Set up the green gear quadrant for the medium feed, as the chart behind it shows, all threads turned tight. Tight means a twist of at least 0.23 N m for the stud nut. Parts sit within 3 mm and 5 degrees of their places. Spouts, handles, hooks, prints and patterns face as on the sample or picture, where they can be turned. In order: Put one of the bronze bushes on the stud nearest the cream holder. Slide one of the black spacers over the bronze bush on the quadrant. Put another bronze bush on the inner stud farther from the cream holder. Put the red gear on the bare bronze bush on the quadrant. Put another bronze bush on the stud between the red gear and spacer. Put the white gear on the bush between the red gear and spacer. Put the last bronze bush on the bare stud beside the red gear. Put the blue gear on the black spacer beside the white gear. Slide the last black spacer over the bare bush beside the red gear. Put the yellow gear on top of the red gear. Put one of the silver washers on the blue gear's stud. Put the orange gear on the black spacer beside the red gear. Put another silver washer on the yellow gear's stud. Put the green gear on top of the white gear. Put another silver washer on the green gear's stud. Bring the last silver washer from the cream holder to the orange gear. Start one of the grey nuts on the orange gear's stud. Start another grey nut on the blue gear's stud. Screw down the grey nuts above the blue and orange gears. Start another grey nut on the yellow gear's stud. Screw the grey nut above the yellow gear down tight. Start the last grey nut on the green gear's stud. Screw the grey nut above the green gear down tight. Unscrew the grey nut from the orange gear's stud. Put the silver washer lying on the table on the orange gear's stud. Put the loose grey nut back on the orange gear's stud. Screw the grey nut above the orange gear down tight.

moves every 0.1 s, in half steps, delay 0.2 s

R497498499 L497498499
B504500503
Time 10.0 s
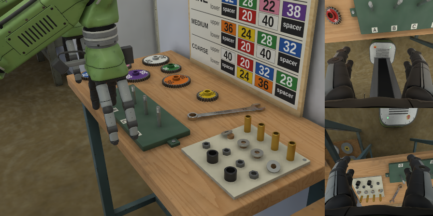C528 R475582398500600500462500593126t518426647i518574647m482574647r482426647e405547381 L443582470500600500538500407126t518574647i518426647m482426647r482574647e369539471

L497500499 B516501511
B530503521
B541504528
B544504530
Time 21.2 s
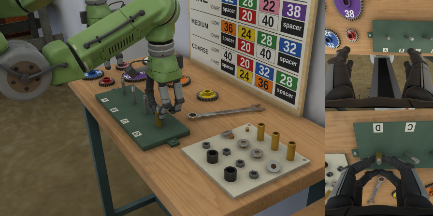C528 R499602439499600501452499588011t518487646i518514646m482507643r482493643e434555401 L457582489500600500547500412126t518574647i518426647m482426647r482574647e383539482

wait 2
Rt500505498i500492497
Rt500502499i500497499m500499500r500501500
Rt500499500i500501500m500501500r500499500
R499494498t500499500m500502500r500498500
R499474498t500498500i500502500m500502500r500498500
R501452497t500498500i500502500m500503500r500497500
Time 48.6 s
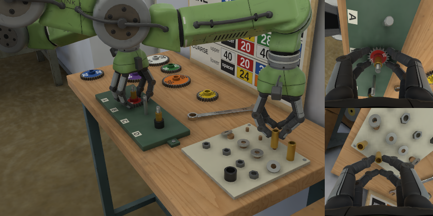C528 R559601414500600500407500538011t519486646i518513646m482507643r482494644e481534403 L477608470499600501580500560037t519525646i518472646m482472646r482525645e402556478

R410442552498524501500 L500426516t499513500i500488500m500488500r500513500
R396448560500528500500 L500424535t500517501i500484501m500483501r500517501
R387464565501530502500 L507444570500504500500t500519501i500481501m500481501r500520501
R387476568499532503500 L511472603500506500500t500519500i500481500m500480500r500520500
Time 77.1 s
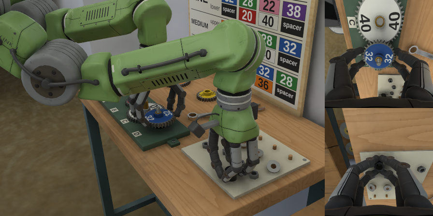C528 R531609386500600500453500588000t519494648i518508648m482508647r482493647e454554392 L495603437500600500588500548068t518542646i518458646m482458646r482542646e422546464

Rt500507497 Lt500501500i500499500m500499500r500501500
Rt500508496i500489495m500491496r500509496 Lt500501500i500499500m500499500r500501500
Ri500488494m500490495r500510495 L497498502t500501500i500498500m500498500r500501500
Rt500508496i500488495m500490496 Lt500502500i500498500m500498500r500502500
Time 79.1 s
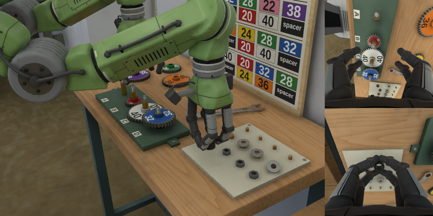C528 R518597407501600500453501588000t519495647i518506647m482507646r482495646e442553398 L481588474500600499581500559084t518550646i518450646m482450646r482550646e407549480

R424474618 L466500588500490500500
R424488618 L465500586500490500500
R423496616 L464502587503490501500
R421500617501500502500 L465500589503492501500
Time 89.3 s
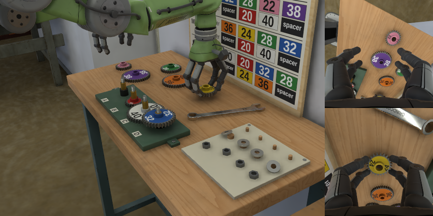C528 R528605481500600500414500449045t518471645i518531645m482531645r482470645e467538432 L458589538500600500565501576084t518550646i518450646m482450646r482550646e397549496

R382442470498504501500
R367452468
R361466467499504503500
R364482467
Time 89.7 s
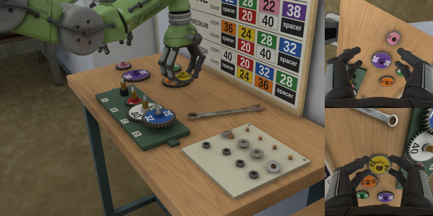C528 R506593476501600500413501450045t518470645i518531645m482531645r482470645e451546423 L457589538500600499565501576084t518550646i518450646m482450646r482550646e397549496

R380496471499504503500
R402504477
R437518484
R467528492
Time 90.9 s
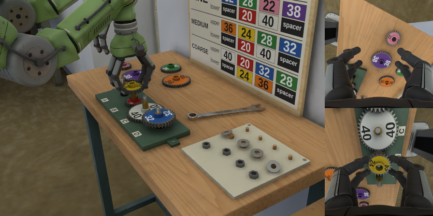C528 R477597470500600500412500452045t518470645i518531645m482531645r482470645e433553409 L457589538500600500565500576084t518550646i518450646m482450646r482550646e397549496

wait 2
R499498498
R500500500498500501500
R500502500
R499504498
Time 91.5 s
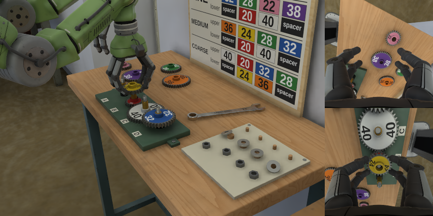C528 R477597470500600500412500452045t518470645i518531645m482531645r482470645e433553409 L457589538500600500565500576084t518550646i518450646m482450646r482550646e397549496

R499506498
R499508498
Rt500527491i499462485m499461484r499536486
hold
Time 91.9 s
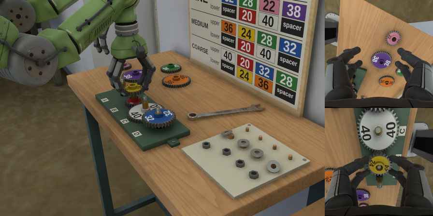C528 R478599470499600499412499452045t518470645i518531645m482531645r482470645e433553410 L457589538500600500565500576084t518550646i518450646m482450646r482550646e397549496

hold
R497504499
R497512499
R499516498
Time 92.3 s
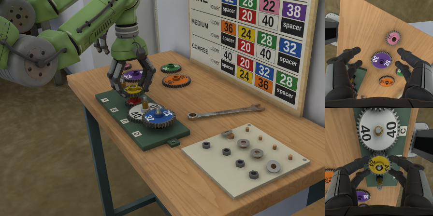C528 R478600470499600499412499452045t518470646i518531645m482531645r482470645e433554409 L457589538500600500565500576084t518550646i518450646m482450646r482550646e397549496

R499514498
R499510498
R499504498
hold
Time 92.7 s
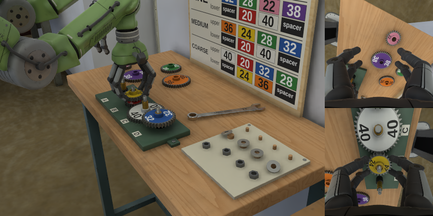C528 R478603470499600499412499452045t518470646i518531645m482531645r482470645e433555409 L458589538500600500565500576084t518550646i518450646m482450646r482550646e397549496

R498500497
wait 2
R499500498t500514497i499479495m499479495r499519495
Rt500501500i500499500m500499500r500501500
R499494498t500499500i500501500m500501500r500499500
R499488498t500499500i500501500m500501500r500499500
R499482498t500498500i500501500m500501500r500499500
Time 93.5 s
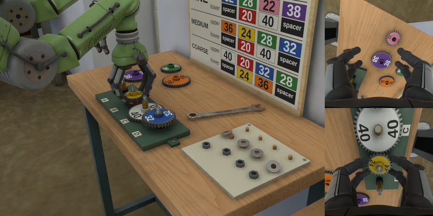C528 R478603470500600499412499452047t519469646i518533646m482533646r482469646e433555409 L457589538500600500565500576084t518550646i518450646m482450646r482550646e397549496

R499478498t500498500i500502500m500502500r500498500
R497484499t500494500i500504500m500505500r500494500
Rt500494500i500505500
R499498498i500504501m500504501r500495501
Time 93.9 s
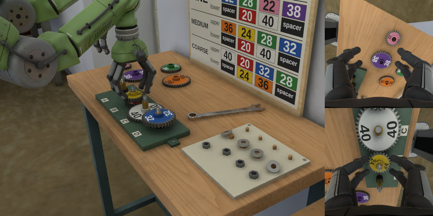C528 R478600470499600500412499452051t519467646i518534646m482534646r482467646e433554409 L457589538500600500565500576084t518550646i518450646m482450646r482550646e397549496

Rr500497501
R501496497t500503501i500497501m500497501r500503501 Lt500502500i500498500m500498500r500502500
R501488497502502499500t500509500i500491500m500491500r500509500 L501498497t500507500i500493500m500493500r500507500
R507474491502506499500t500512500i500488500m500488500r500512500 L506498494502502499500
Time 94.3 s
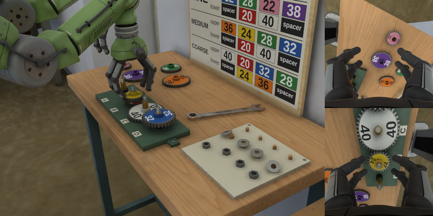C528 R478599470499600499412499452061t519462646i518539647m482539647r482462646e433553409 L457589538500600500565500576084t518550646i518450646m482450646r482550646e397549496

R522458475500516500500t500512500i500488500m500488500r500512500 L518496487502504499500
R543450455500528500500t500511500i500488500m500488500r500512500 L533494480500506500500r500502500
R567464432500544500500t500503500i500494499m500494499r500506499 L551494472500508500500
R589482414500556500500t500513496i500481494m500481494r500519494 L569494463500512500500
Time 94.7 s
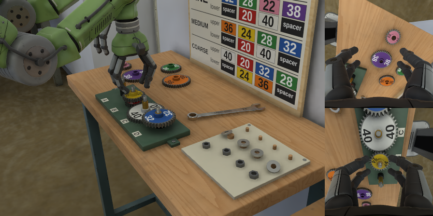C528 R481593467500600500409500459036t519475646i518527647m482527647r482474647e434551409 L460589537500600500566500575097t518557647i518444646m482444646r482557646e399548496

R599496404498564501500t500503500i500496500m500496500r500503500 L581496456500514500500
R603500399498566501500t500508498i500489497m500489497r500511497 L589498454500516500500
R603504399499566498500t500497502i500505503m500505503r500494503 L592504452501516497500
R603506399499566498500 L592508452501516497500
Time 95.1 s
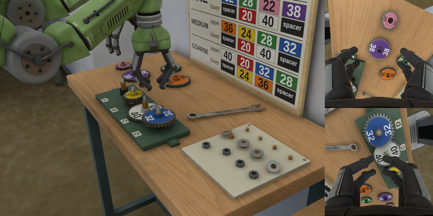C528 R498590450499600501400499498015t519484645i518515645m482515645r482486644e440550406 L474588529499600500572501569098t518557647i518443646m482443646r482557646e410546497

R601512400497568499500 L590516451499516498500
R603516399497568499500r500497501 L588522452499514498500
R604520401499568498500 L579526457501514497500
R602520402498566497500 L569528463501512497500
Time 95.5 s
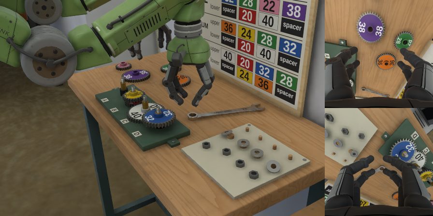C528 R519592429499600501410498544020t519482646i518518647m482518647r482481646e452550404 L494591519499600500580501560098t518557647i518443646m482443646r482557646e424542496

R594520409498562497500 L549528473501508497500
R583520417498556497500 L532528483501506497500
R560518441499542498500 L514530492
R537518464499526498500 L503528498
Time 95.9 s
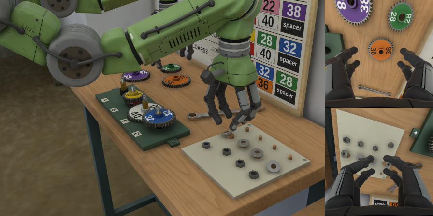C528 R540597409499600501439499579021t519481646i518519647m482519647r482481647e466548399 L507597512499600501584501554098t518557647i518443646m482443646r482557646e432539494

R515518486498512497500 L496528500
R502518496 L495524503499500498500
R498512501 L497516502
R498508501 L498506501
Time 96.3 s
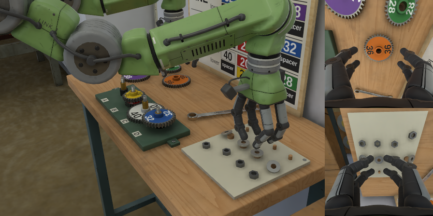C528 R547601402499600500453500588021t519481646i518519647m482519647r482481647e470547397 L508603511500600501585500553098t518557647i518443646m482443646r482557646e433539494

L497502499
hold
hold
R497496502500500500500
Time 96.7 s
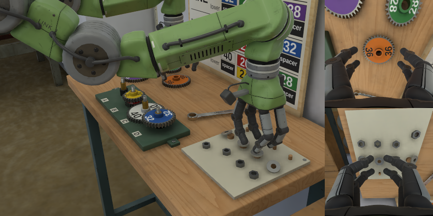C528 R547603402500600500453500588021t519481646i518519647m482519647r482481647e470548397 L509605511500600500585500553098t518557647i518443646m482443646r482557646e433539494

hold
hold
R497498499
L497498502
R496498500 L495498503
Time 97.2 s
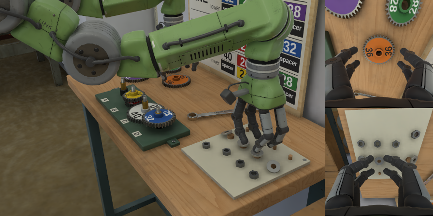C528 R547603402500600500453500588021t519481646i518519647m482519647r482481647e470548397 L508605511500600500585500553098t518557647i518443646m482443646r482557646e433540494

hold
hold
hold
R498504504 L497504502
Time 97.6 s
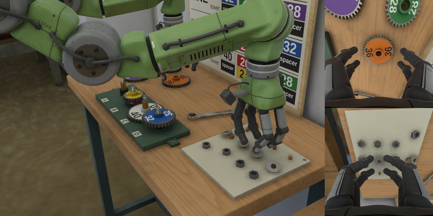C528 R547603402500600500453500588021t519481646i518519647m482519647r482481647e470548397 L508605512500600500585500553098t518557647i518443646m482443646r482557646e433540494

R500510504 L495512503
R500518504 L495520503
R498522501 L497524502
R496522500 L497526502
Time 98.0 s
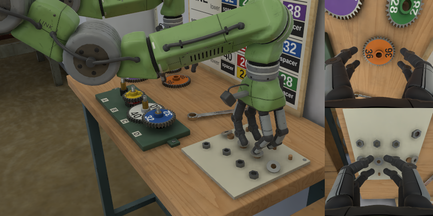C528 R547605403500600500453500588021t519481646i518519647m482519647r482481647e470548398 L508608512500600500585500553098t518557647i518443646m482443646r482557646e433540495

R496518500 L496522500
R497514502 L496518500
R498508501 L497514499
hold
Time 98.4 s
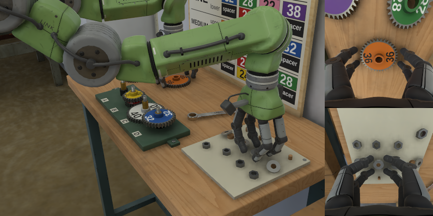C528 R547609403500600500453500588021t519481646i518519647m482519647r482481647e470549398 L508612512500600500585500553098t518557647i518443646m482443646r482557646e433540495

R497500499
hold
Lm500501501
Li500501501
Lr500501501
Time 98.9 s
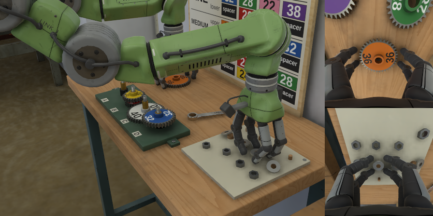C528 R547610403500600500453500588021t519481646i518519647m482519647r482481647e470549398 L508613512500600500585500553099t518557646i518442646m482442646r482557646e433540495

Rt500505500i500495500m500495500r500505500
R500498500
Ri500494500m500494500r500505500 Lm500502501
Rt500505500i500494500m500494500r500505500 Lr500502500
Rt500504500i500494500m500494500r500505500
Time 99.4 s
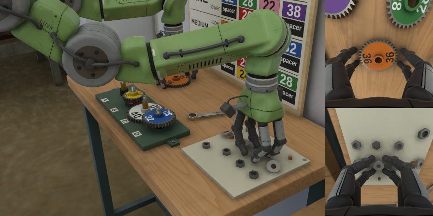C528 R547610403500600500453500588012t519486646i518514647m482514647r482485647e470549398 L508612512500600500585500553099t518557646i518442647m482442647r482557647e433540495

Rt500504500i500494500m500494500r500505500
Rt500505500i500494500m500494500r500505500
Ri500495500m500494500r500506500 Li500502500
Rt500505500i500499499r500500499 Lm500502500
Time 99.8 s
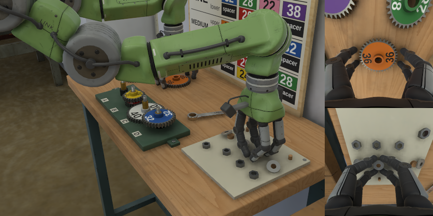C528 R547610403500600500453500588001t519491646i518508647m482508647r482490647e470549398 L508612512500600500585500553099t518557646i518442647m482442647r482557647e433540495

Rt500501499i500496498m500496498r500504498
Rt500504497i500491495m500491495r500509495
Rt500506496i500488494m500490494r500512495 Lm500502500
Ri500488495m500490495 Lr500502499
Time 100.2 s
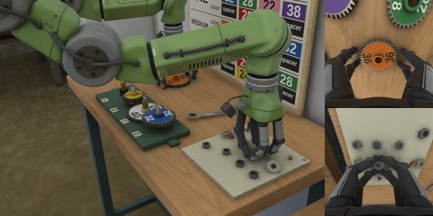C528 R547610403500600500453500588000t519493646i518507647m482505647r482491646e470549398 L508612512500600500585500553098t518557646i518443646m482443647r482557647e433540495

R501500502t499506498
Li500501501
Lm500502501r500501500
hold
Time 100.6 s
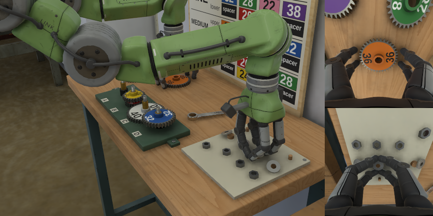C528 R548610403500600500453500588000t519493646i518505646m482504646r482492646e471548398 L508613512500600500585500553098t518557646i518443646m482443646r482558646e434540495

hold
Lt500495500i500506500m500507500r500493500
Lt500489500i500511500m500512500r500487500
Lt500489500i500512500
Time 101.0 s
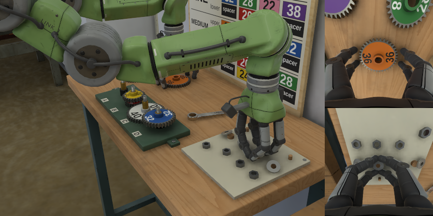C528 R548610403500600500453500588000t519493646i518505646m482504646r482492646e470548398 L508612512499600500585501553097t518556646i518443647m482443647r482558646e434539495

L494508501t500492500i500512500m500511500r500488501
Lt500507500i500506500m500506500r500494500
Lt500501501i500509501m500509501r500491501
Lt500487500i500526499m500526499r500473498
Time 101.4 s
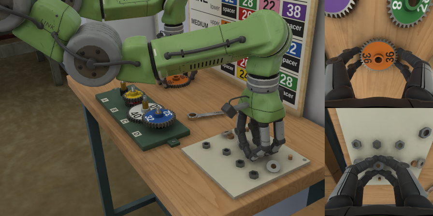C528 R548610403500600500453500588000t519493646i518505646m482504646r482492646e470548398 L508612512500600500584500553084t518549647i518449646m482449646r482550646e433540495

Lt500472497i500543492m500543492r500456491
Lt500471496i500547489m500548489r500451488
hold
R497498502 Li500546489
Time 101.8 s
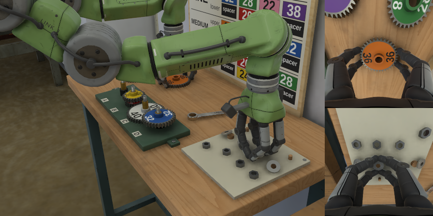C528 R548610403500600500453500588000t519493646i518505646m482504646r482492646e470548398 L508612512500600500584500554080t518548647i518452646m482452646r482547646e434540495

R495494503 L494506501i500545490m500545490r500454489
R490488506 L494502501t500474496i500543490m500544490r500455489
R475474517 L494492501t500475497i500542491m500542491r500457490
R456460528 L494478501t500476497i500541492m500541492r500458491
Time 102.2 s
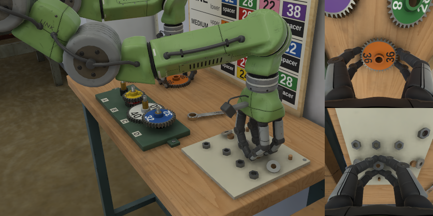C528 R547609403500600500453500588000t519493646i518505646m482504646r482492646e470549398 L508612512500600500584500554079t518548647i518453646m482452646r482548646e433540495

R431450544 L489456497i500540492m500540492
R409444554 L479436489t501477497i500539492r500459491
R395444563 L456426473
R388450567 L432426457500498500500
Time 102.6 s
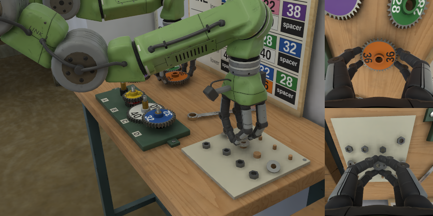C528 R535600411501600500453501588000t519493646i518505646m482504646r482492646e459552400 L506606511500600500584500553079t518548647i518453646m482453646r482548646e430542494

R388462570 L408436441
R389474571 L396448432
R396486567 L390464426
R405496559 L392478429
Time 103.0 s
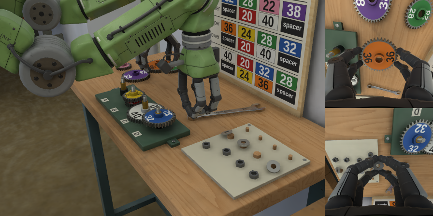C528 R513592425501600500453501588000t519493646i518505646m482504646r482492646e443554402 L489593501501600501584499554080t519548647i518453646m482453647r482548646e415548488

R424504548 L408492441499498503500
R444510536 L430502453
R467512522 L456516470i500538493m500539493r500460492
R481512511 L477526486
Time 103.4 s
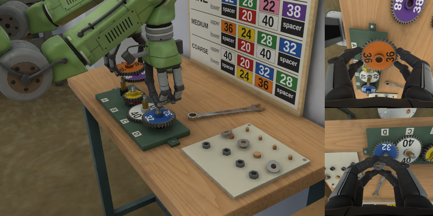C528 R497592435501600499453501588000t519493646i518505646m482504646r482492646e434556401 L471591489501600501584499555080t519548647i518453646m482453646r482548646e397552483

R493510504 L491526493
R497506499 L498518497
R497502499 L497508499
R497502499 L497502499
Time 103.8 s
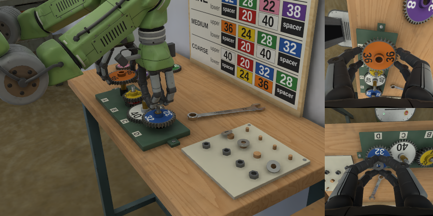C528 R495594437500600500453500588000t519493646i518505646m482504646r482492646e432557400 L468596487500600500583500555080t519548647i518453646m482453647r482548646e394554482

R497502499
L497498499
hold
hold
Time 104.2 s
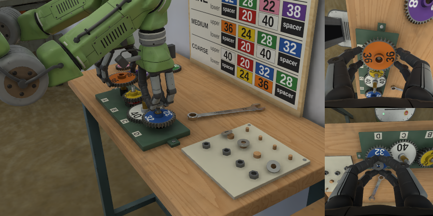C528 R495595437500600500452500588000t519493646i518505646m482504646r482492646e432557400 L468597487500600500584500555080t519548647i518453646m482453647r482548646e394555482

hold
hold
hold
R496500498 L499498498
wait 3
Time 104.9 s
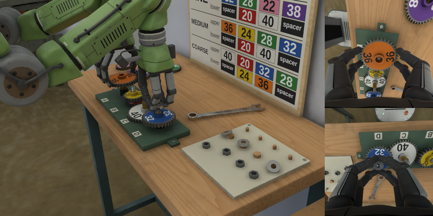C528 R495595437500600500453500588000t519493646i518505646m482504646r482492646e432558400 L468597487500600500584500555080t519548647i518453646m482453647r482548646e394555482

L499496498499500498500
R497500502 L499498498
R497504502 L497500499
R496506500e498498501 L497504499
R497508499e497498499 L497506499
R497506499e498500501 L499506498
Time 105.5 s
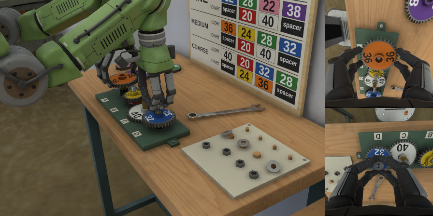C528 R495596437500600500453500588000t519493646i518505646m482504646r482492646e432558400 L468598487500600500583500555080t519548647i518453646m482453647r482548646e393555482

R497504499 L497506499
R499502498
hold
hold
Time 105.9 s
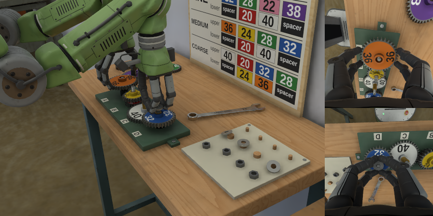C528 R495597437500600500452500588000t519493646i518505646m482504646r482492646e432558400 L468599487500600500584500555080t519548647i518453646m482453647r482548646e393556482

hold
hold
R497500499 L497502499
R497504499 L499508498
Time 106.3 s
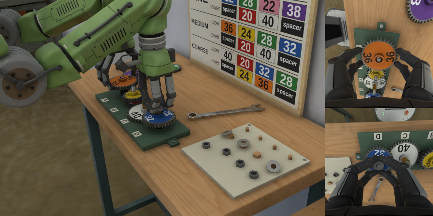C528 R495597437500600500453500588000t519493646i518505646m482504646r482492646e431558400 L468599487500600500584500555080t519548647i518453646m482453647r482548646e393556482

R497508499 L499510498
R497508499 L499510498
R497506499 L497510499
R497506499 L497508499
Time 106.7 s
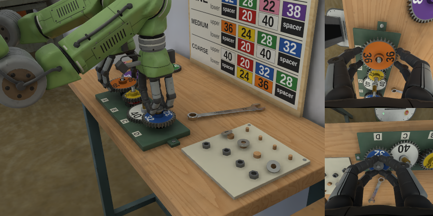C528 R495599437500600500453500588000t519493646i518505646m482504646r482492646e431558400 L468601486500600500584500555080t519548647i518453646m482453647r482548646e393557482

L498502501499500498500
hold
L497498499
hold
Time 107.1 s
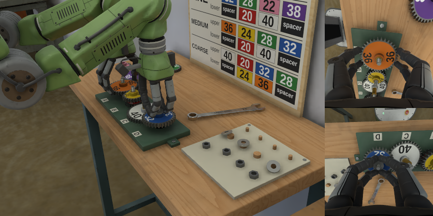C528 R495600437500600500453500588000t519493646i518505646m482504646r482492646e431559400 L468603487501600499584500555080t519548647i518453646m482453647r482548646e393557482

Rm500491496 L497502499t500483499i500529496m500530496r500469496
Rt500502498i500495497m500496497r500505497 Lt500494500i500510500m500510500r500489500
Rt500495500i500505500m500505500r500497500 L497500499t500501500i500499500m500499500r500501500
R497494499t500491500i500511500m500512500r500491500 L497494499t500501500i500499500m500499500r500501500
R497486499t500491501i500512501m500512501r500490501 L497488499t500502500i500498500m500498500r500501500
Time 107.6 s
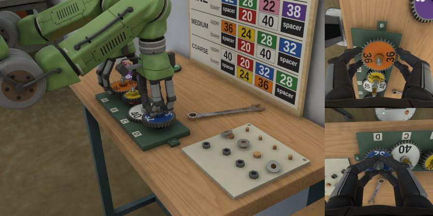C528 R495600437500600500453500588000t519493646i518505646m482505646r482492646e431559400 L468603486501600499584500555081t518549647i518452646m482452647r482549646e393557482

R497480499t500493501i500511501m500512501r500491501 L497480499t500502500i500498500m500498500r500501500
R498478501i500505501m500505501r500496501 L497478499t500505500i500495500m500495500r500505500
R500484500t500499500i500501500m500501500r500499500 L497484499i500495500m500495500
hold
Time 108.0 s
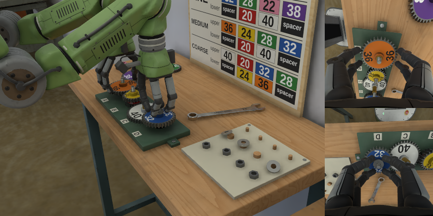C528 R495597437500600500452500588018t519483647i518517647m482517647r482483646e432558400 L468601486501600499583500555086t518551647i518450646m482450647r482550646e393556482

R497498499r500501500
L500500500
R499498498t500498500i500501500m500501500r500499500
R504490495r500498500
